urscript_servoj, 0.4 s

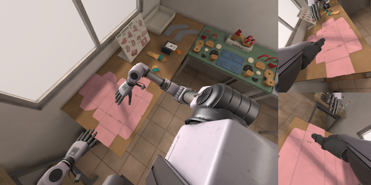R joints 3 24 103 -126 90 119, 394 -207 1055, -3 -8 -100, 34 94 -9, 51, tips 79 76 90, 30 138 103, 5 145 111, -19 130 110, -42 113 95. L joints 3 24 103 -126 90 120, 394 207 1054, -3 8 -100, -34 93 9, 28, tips 55 -104 74, 30 -141 100, 5 -153 102, -20 -145 97, -44 -120 89. Torso joints 665. Base. Camera 191 -46 1752, 20 -30 -93, -83 -56 0
servoj([0.0508, 0.4276, 1.8023, -2.1996, 1.5678, 2.0819]) # right
rq_move(121) # right
set_thumb([0.079, 0.076, 0.090]) # right
set_index([0.030, 0.138, 0.103]) # right
set_middle([0.005, 0.145, 0.111]) # right
set_ring([-0.019, 0.130, 0.110]) # right
set_little([-0.042, 0.113, 0.095]) # right
servoj([0.0500, 0.4252, 1.8043, -2.2066, 1.5697, 2.0884]) # left
rq_move(181) # left
set_thumb([0.055, -0.104, 0.074]) # left
set_index([0.030, -0.141, 0.100]) # left
set_middle([0.005, -0.153, 0.102]) # left
set_ring([-0.020, -0.145, 0.097]) # left
set_little([-0.044, -0.120, 0.089]) # left
set_torso([0.665])
set_base([0.000, 0.000, 0.0000])

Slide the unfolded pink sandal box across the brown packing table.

rq_move(180) # right
set_thumb([0.055, 0.104, 0.074]) # right
set_index([0.031, 0.143, 0.097]) # right
set_middle([0.005, 0.153, 0.102]) # right
set_ring([-0.020, 0.144, 0.097]) # right
set_little([-0.045, 0.122, 0.086]) # right
rq_move(180) # left
set_index([0.031, -0.143, 0.097]) # left
set_ring([-0.020, -0.144, 0.098]) # left
set_little([-0.045, -0.122, 0.086]) # left
